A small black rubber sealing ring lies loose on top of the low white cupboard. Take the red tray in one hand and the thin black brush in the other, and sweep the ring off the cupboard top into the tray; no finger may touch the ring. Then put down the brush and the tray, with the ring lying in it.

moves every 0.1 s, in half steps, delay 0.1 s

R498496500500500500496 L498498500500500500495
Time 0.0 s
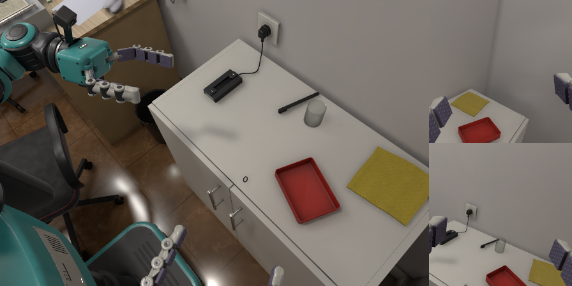C560 R494598268539507592592504461116e415518229 L467593336595507469474462411116e357518309

R501502504498498500500 L507502507502498502500
R510510514494492499488 L524512518503496507487
R522520526488486500500 L545524535508492513500
R535530538482480499491 L567538550511488518492
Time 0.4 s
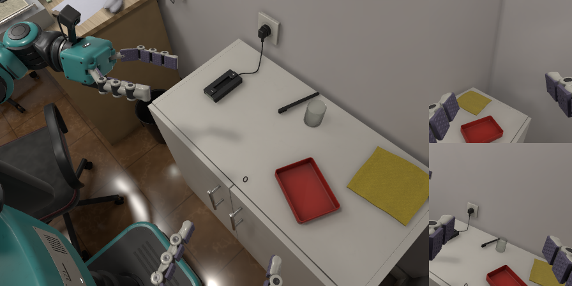C560 R495599270536509593593503463104e416518229 L469594338595509471476462411103e358519310

R542538547478476499500 L582546561513486522500
R545542549476474498491 L589550566515484524492
R545544551474472500500 L591552568514482526500
R547542551474472500492 L591552568516482527491
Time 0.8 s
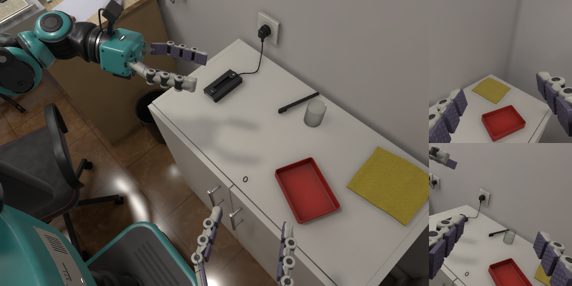C560 R503606277523520595597499476085e425520228 L483603348595523479487467407086e365521315

R545542551474472500500 L591552568516482527500
R547542551474472500492 L591552568517482525492
R547544551474472498500 L591552570515482524500
R547544551474472498491 L591552570515482524492
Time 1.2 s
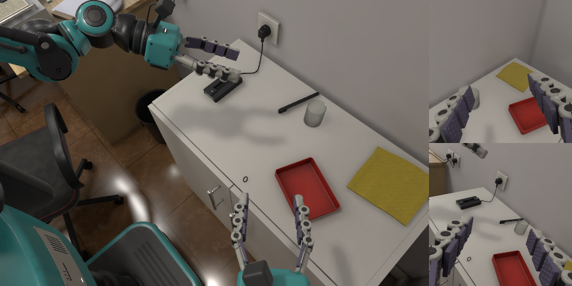C560 R511614286507535594600497493069e435522230 L499612359592539491501474403068e374524319

R547544551474472498500 L591550570514482526500
R547542551474474500492 L591550570516482527492
R547542551476474500500 L591550570516482527500
R547542551476474498493 L591550570517482525492
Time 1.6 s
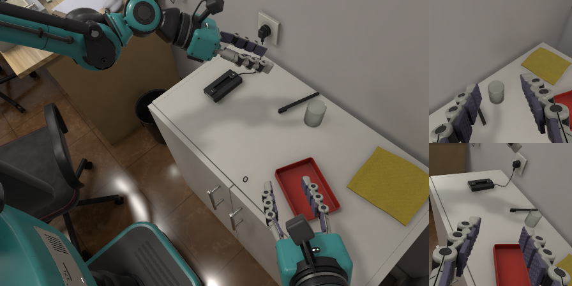C560 R520622295492548587599496511051e445527234 L515622371585552503514484402051e386531324

R543542549476474498500 L589550568515482524500
R542538547476474498497 L585548565515482524500
R535532540480478499500 L572540557513484520497
R526522530484484500500 L554530544512488516500
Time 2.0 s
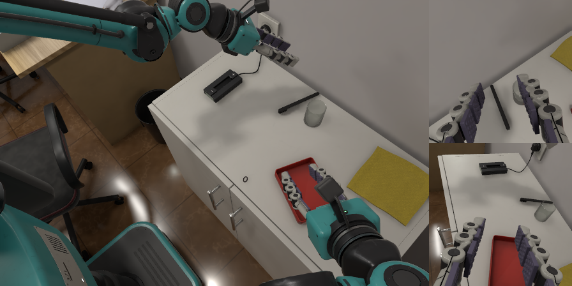C560 R527629303479560578596499527040e455533240 L530631382576563516524495403040e399541328

R515514518490490499500 L532516529507492509500
R505504509
L501498504
L498496500502498500500
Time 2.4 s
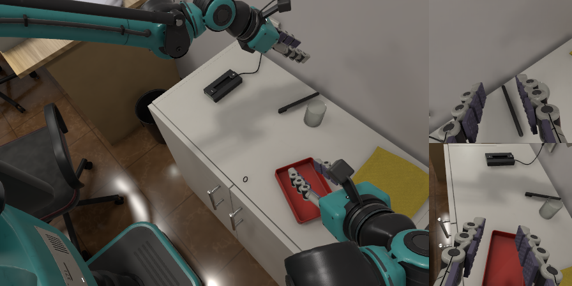C560 R531632307475564573595500533040e460537243 L536634387571567521529500404040e406548330

L498498500
hold
hold
hold
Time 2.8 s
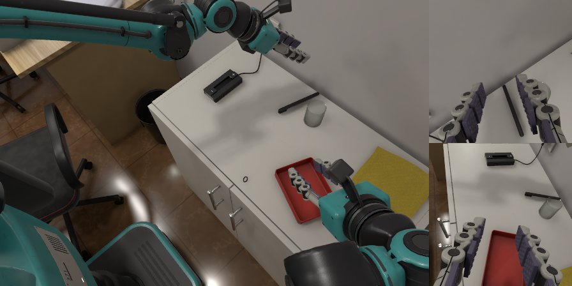C560 R531632307475564573595500532040e460537243 L536634387571567522529500404040e406548330

hold
R496494499 L496494501
R494492499 L494492501
hold
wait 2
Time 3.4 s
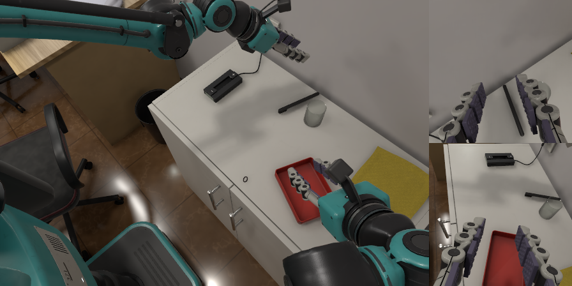C560 R530631307475564573595500532040e460537243 L536634387571567522529500404040e406547330

R498496502
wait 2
R496502499 L496500499
R496512499e506520503 L496512499e504522503
R498526500e506536501 L498526500e504538503
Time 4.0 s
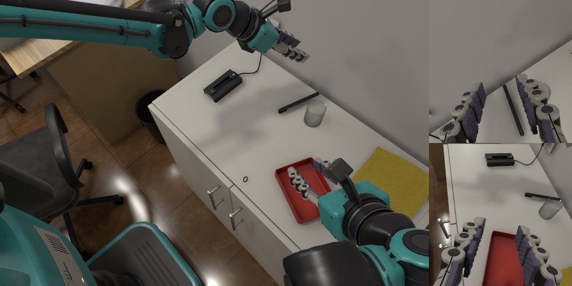C560 R530632307475564573595500532040e460537243 L536634387571567522529500404040e406547330

R498542500e504552503 L498544500e504554503
R498554502e508560503 L498554500e505562505
R498564500e512566504 L498564500e507566505
R498560500e510564503 L498560502e507564505
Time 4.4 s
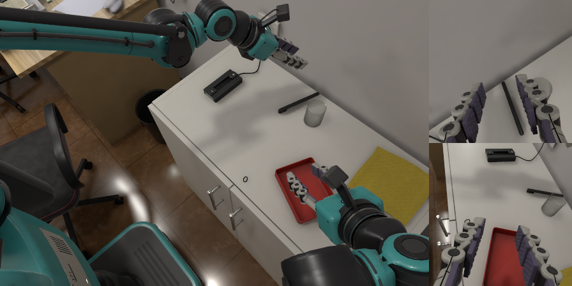C560 R530637307475564573595500532040e460543243 L536639387571567522529500404040e406554330

R498554500e508560503 L498554502e505562505
R496550499e504558503 L496550501e504560503
R496552501e506560503 L496552499e504562503
R496552501e506560503 L496552499e504562503
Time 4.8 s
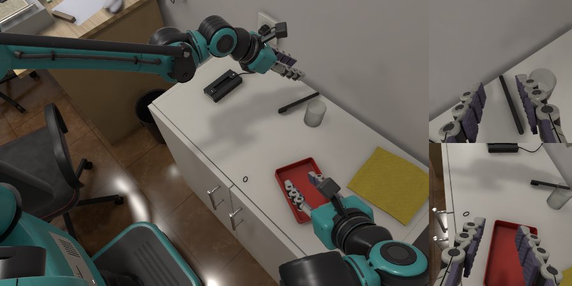C560 R530649307475564573595500532040e460553243 L536651387571567522529500404040e406564330

R498552502e504560503 L498552500e504562503
R498552500e504560501 L498552500e504560503
R496550499e506558501 L498550500e504560503
R496550499e504558501 L498550500e504560503
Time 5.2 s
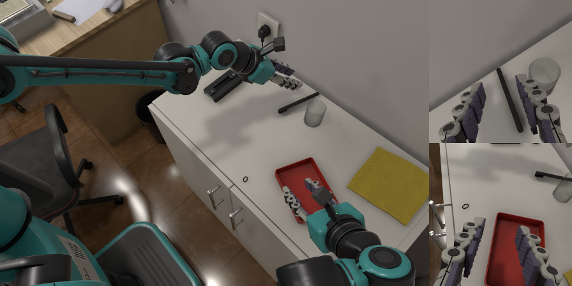C560 R530658307475564573595500532040e460563243 L536661387571567522529500404040e406573330

R496550499e504558501 L498550500e504560503
R498546500e502556500 L496546499e502558502
R498536500e498552500 L496536499e500552502
R498520500e500536500 L496520499e500538502
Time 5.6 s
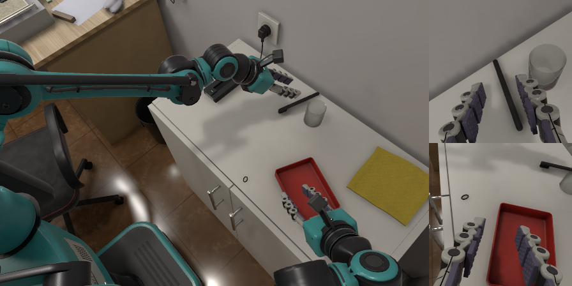C560 R530666307475564573595500532040e460572243 L536669387571567522529500404040e406582330

Re502520500
L498498502
hold
hold
